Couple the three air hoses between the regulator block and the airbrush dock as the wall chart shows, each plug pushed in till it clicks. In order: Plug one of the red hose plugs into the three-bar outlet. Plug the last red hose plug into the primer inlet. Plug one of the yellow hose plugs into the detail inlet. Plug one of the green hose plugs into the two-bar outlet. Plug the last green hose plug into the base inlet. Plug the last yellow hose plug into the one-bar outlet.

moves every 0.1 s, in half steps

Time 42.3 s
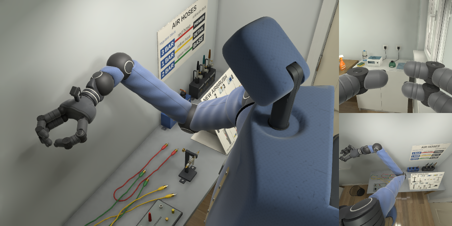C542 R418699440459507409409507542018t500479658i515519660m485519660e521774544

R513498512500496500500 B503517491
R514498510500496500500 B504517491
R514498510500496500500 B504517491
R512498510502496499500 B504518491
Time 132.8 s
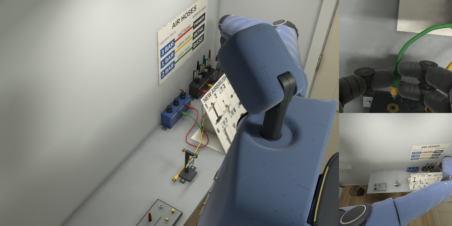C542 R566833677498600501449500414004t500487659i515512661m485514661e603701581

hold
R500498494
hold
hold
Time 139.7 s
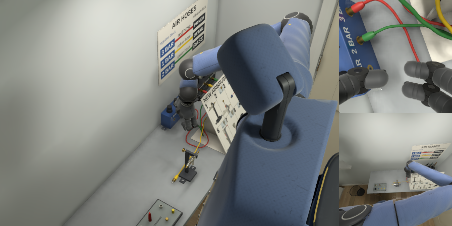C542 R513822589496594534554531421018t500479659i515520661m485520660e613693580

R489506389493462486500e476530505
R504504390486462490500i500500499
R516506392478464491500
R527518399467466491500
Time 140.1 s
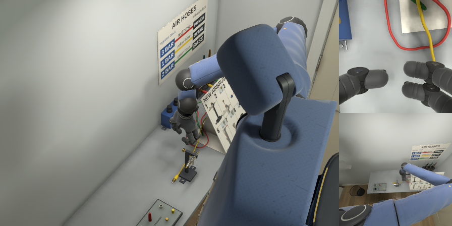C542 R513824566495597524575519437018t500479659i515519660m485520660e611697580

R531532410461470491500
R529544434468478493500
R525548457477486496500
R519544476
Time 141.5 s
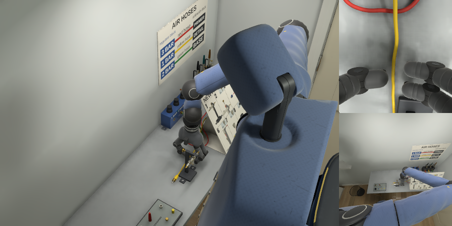C542 R520838550498600498586501449018t500479659i515520660m485520660e612699579

R496502501
R496502501498500501500
R497502503
R499504503
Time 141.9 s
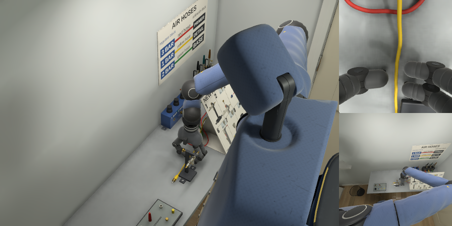C542 R519840551498600497586500449018t500479659i515520660m485520660e612700579

R500504500
R501504497
R501506497
R501506497
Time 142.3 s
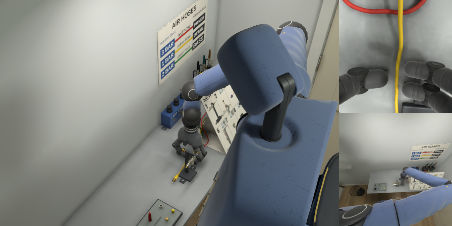C542 R519841551498600497586500449018t500479659i515520660m485520660e611701579

R501506497
R501504497
R501506497
R501496497i500500501
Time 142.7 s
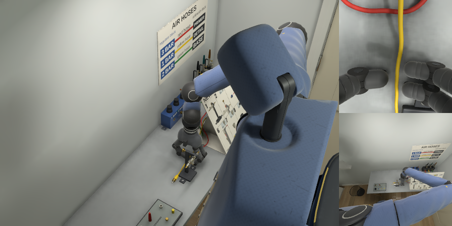C542 R519842551498600497586500449018t500479658i515519659m485520660e611702579

hold
hold
R501498497
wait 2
Rt500503500i500497500m500497500
Rt500505500i500495500m500495500
Rm500495500
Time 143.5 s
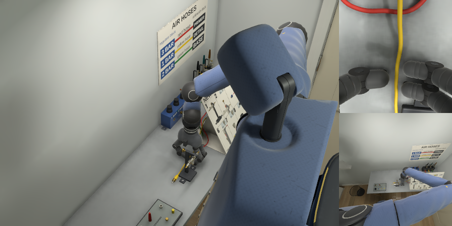C542 R519842551498600497586500449014t500481659i515517660m485518660e611702579

R501498497t500504500i500495500m500495500
Rt500503500i500495500m500495500
Rt500503500m500495500
Rt500504500i500496501m500495500
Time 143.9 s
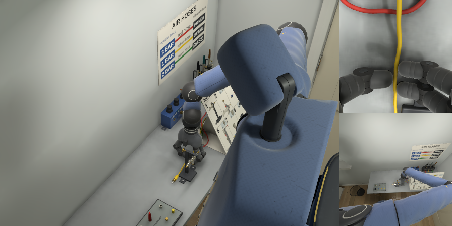C542 R519842551498600497586500449004t500486659i515512660m485512660e611702579

Rt500504500i500496501m500495500
Rt500504500i500495501m500495500
Rt500505499i500495499m500494499
Rt500500499i500494499m500494499
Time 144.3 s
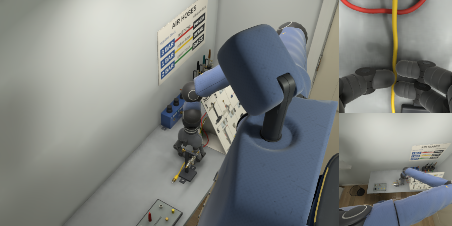C542 R519842551498600497586500449000t500488660i515509661m485508661e611702579

Ri500494499m500494499
Rt500501498i500499499m500498498
Rt500509495i500495497m500494496
Rt500517490i500490493m500489492
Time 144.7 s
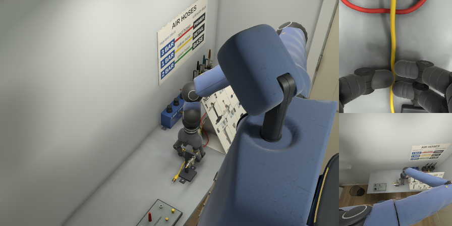C542 R519842551498600497586500449000t500488659i515507660m485506661e611702579

Rt500521486i500485490m500484489
hold
hold
Rt500518487i500485491
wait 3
R486494509499506498500
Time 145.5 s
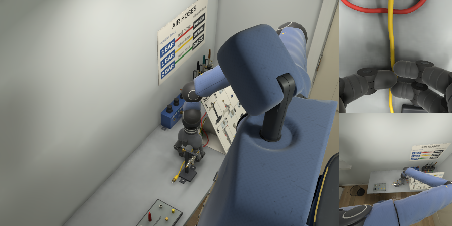C542 R519842551498600497586500449000t500490658i515507659m485505660e611702579

R473490519499512498500
R459492528500518500500
R453496528500520500500
R450498531502520499500
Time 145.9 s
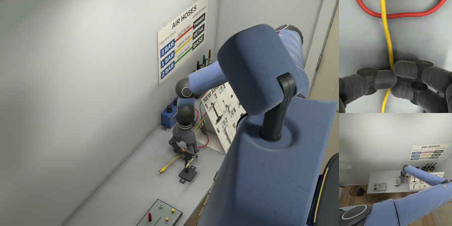C542 R512842556498600497580500440000t500490658i515507660m485505660e607706579

R450496531502518499500
R452496531502518499500
R452496531502520499500
R452496531502520499500
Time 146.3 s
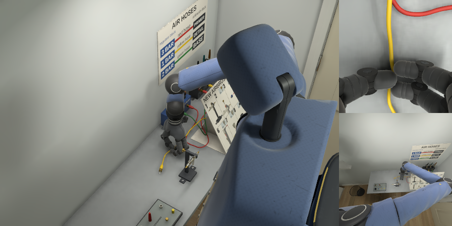C542 R501842564499600498571500429000t500490658i515507660m485505660e600712579

R453498530502520499500
R458496526502516499500
R468496518502512499500m500486491
R484496510502508499500t500511491i500491494m500492494
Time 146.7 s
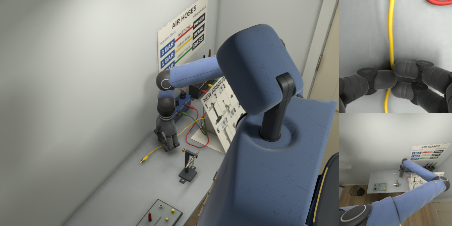C542 R493842570499600498562499421000t500490658i515507660m485505660e594716579

Rt500499497i500503498m500505498
Rt500490500i500512500m500514500
Rt500488501i500513501m500515501
Rt500488502i500513502m500514502
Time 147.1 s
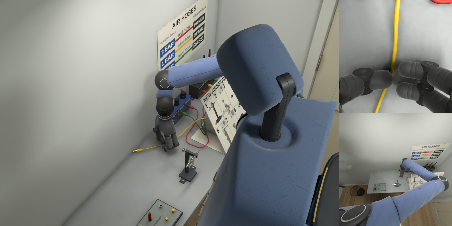C542 R492842570499600499561500420010t500483658i515515659m485515659e593717579

Rt500495501i500505501m500505501
Ri500501500
hold
Rm500499500
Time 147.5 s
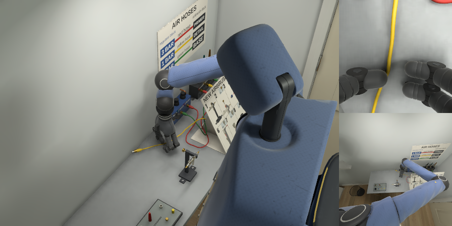C542 R492842570499600499561500420020t500478658i515520660m485520660e593717579

R499494498t500500501i500499500
R501480496500498500500
R499466492500494500500t500501500
R492468479498482501500
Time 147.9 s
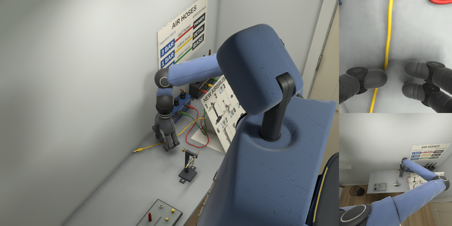C542 R492838570499600499562500422019t500478659i515520660m485520660e594715579

R487478464498470501500
R483488453498462501500
R480494450498456501500
R481496454496458501500
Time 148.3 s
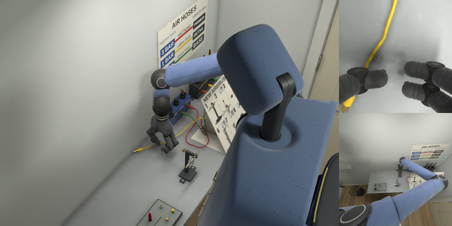C542 R488836561499600497580499440018t500479659i515520660m485520660e590717579

R484496457497462503500
R489496466499472503500
R493496475498482501500
R495496487498492501500
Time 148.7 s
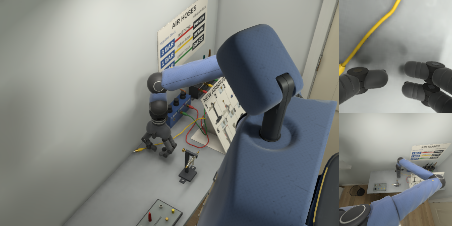C542 R485836554498600495591499459018t500479659i515520660m485520660e588719579

hold
hold
hold
R504498511502512499500t500499500i500501500m500501500
R508498523502524499500
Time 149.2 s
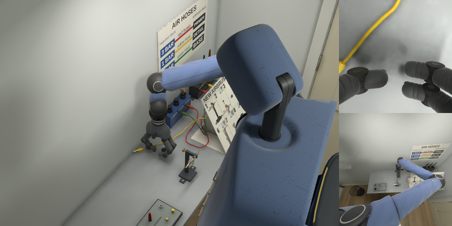C542 R485836555498600495590499457018t500479659i515520660m485520660e588719579

R513500536502536499500
R516500543501546497500i500501500m500501500
R516500550501552497500
R517500551502552499500
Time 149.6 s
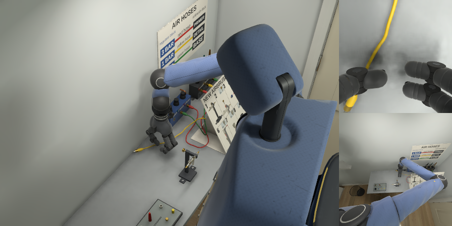C542 R488836564498600496573499431020t500478659i515521660m485521660e591717579

R517500551502552499500
R515502548502550499500
R513508540502542499500
R511514530502532499500e504496501
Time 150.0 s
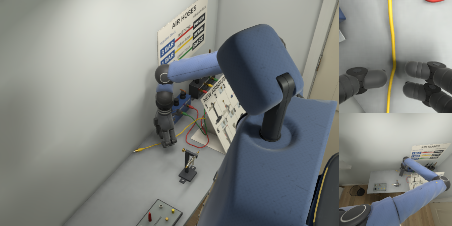C542 R491838575498600498544499410020t500478659i515521660m485521660e594715579

R507520514502518499500
R503520503
R501514496
R498502490503496501500
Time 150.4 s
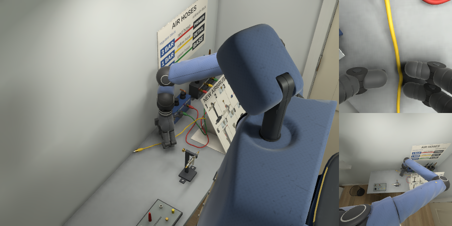C542 R492842577498600499537499407020t500478659i515521660m485521660e594716579

R497496475503490501500
R497496463500486500500
R497496456500484500500
R495496453500482500500
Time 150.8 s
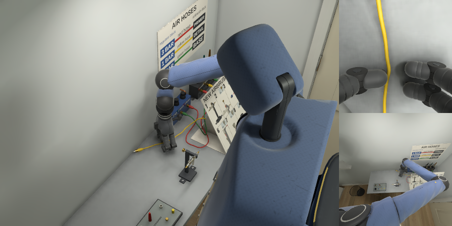C542 R491842571498600499545500411020t500478659i515521660m485521660e593717579

R495498453500482500500
R495498453500482500500
R495498453500482500500
R495496453500482500500
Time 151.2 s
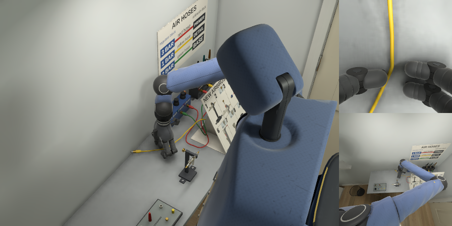C542 R490842561498600499556500417020t500478659i515521660m485521660e592719578

R496496455500482500500
R496496455500482500500
R495498457500484500500
R497498463500486500500
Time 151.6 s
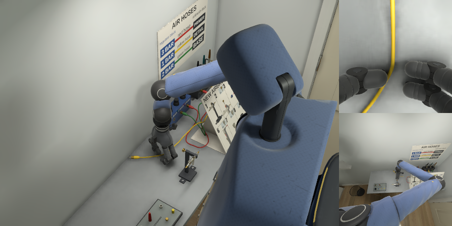C542 R489842552498600499566500425020t500478659i515521660m485521660e589722578

R498498477
hold
R501496497t500499500
hold
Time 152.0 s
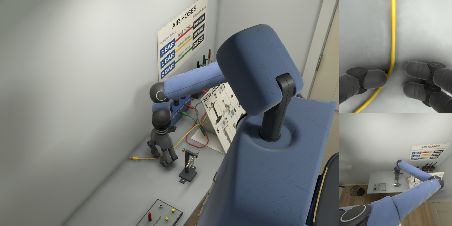C542 R489842550498600499569500428021t500478659i515521660m485521660e589722578

hold
hold
hold
hold
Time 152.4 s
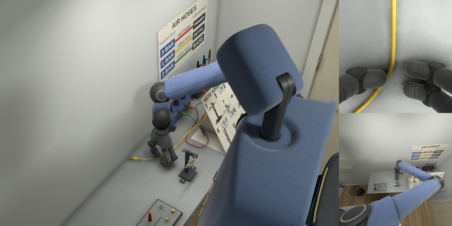C542 R489842550498600498569500428021t500477659i515521660m485521660e589722578

hold
Rt500502500i500498500m500498500
Rt500505500i500495500m500495500
Rt500505500
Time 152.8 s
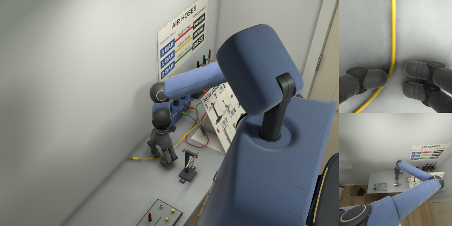C542 R489842550498600498569500428018t500479659i515519660m485520660e589722578

Rt500504500i500495500m500495500
Rt500503500i500495500m500495500
Rt500503500i500495500m500495500
Rt500503500i500495500m500495500
